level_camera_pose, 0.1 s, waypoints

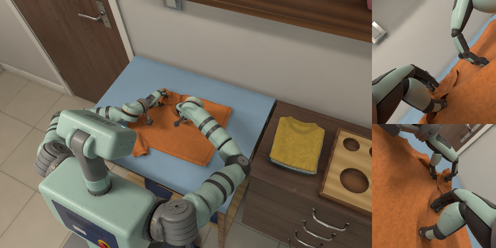R -123 1112 768, 0 100 0, -46 0 89, 44, tips 13 11 105, 18 67 105, 3 67 105. L -209 1098 861, 35 84 42, -53 55 -64, 28, tips 13 -19 104, 17 -60 105, 3 -59 106. Base. Camera 1125, -8 83 55, 100 10 0
R469778442500600500454500589044t500500500i500500500m500500500 L448774465535584542447555436028t500500500i500500500m500500500 B500500500

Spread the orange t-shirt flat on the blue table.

R469778442500600499454501589044i500501500m500500499 L448774466535584542447555436018t500496500i500506500m500507500
